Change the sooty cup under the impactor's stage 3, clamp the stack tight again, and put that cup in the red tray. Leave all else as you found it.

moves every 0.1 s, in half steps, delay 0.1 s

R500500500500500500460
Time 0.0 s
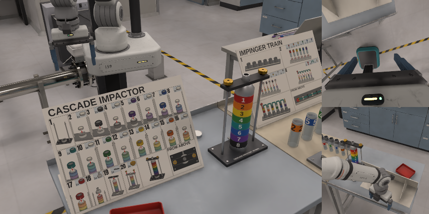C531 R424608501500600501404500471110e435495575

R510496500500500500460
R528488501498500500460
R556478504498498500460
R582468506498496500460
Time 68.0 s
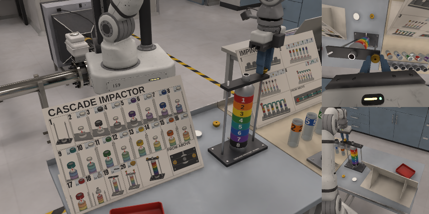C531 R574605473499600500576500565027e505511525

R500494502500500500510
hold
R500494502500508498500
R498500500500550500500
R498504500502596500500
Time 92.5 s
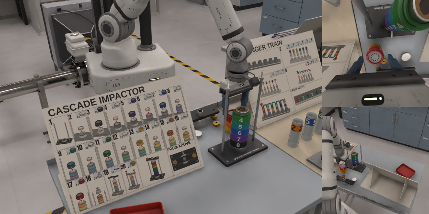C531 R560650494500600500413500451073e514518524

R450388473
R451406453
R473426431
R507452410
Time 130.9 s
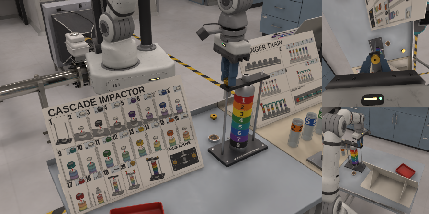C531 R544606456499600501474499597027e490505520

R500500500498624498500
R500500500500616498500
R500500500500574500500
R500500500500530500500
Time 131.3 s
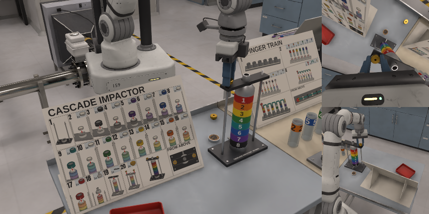C531 R544606456500600500555500583027e490505520

hold
hold
R500500500500498500510
R500500500500490500500
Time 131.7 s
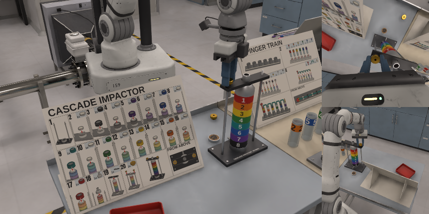C531 R544606456500600500560500580027e490505520

R500500500500450500500
R500498500500404500500
R500498500500380500500
R500498500498376502500
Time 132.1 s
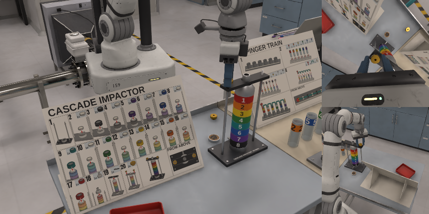C531 R544606456500600500529500596037e490505520

R500498500498376502500
R500498500500376500500
R500500500500376500500
R498500500500376500500
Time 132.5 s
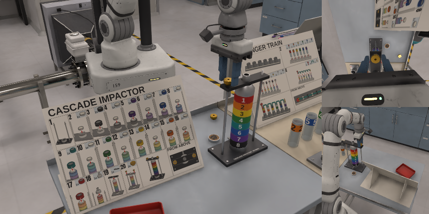C531 R544605456500600500443500582037e490505520

R500500502498376502500
R500498500498376502500
R500500500500376500500
R500500500500376500500
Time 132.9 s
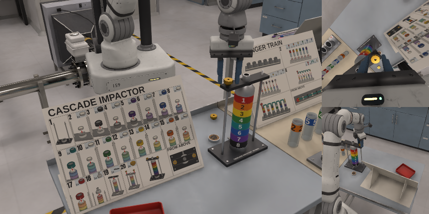C531 R544605456500600499400500496037e490505520

R500500500500376502500
R500498500498374502500
R500500500500376500500
R498500500500376500500
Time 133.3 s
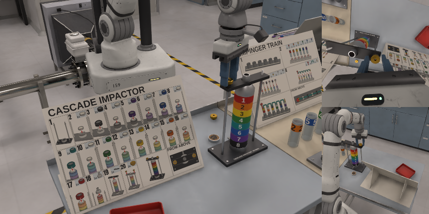C531 R544605456500600500433500426037e490505520

R500500500498376502500
R500500502498376502500
R500500502500376500500
R500498500500376500500
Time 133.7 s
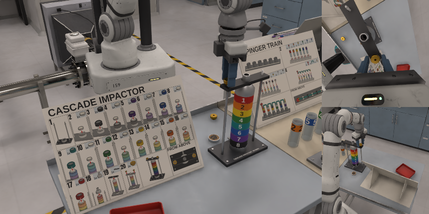C531 R544605456500600500526500404037e490505520

R500498498498376500500
R500500500498376502500
R500500502498376502500
R500500500500376500500
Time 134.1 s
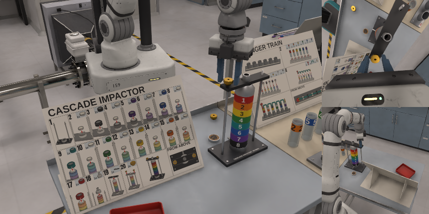C531 R544605456500600500587500450037e490505520

R500500500500376500500
R500500500500384500500
R500500500498424500500
hold
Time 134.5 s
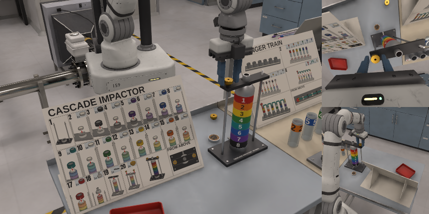C531 R544605456500600500591500542037e490505520

R500498500500494500500
hold
R500500500
R498500502500502500463
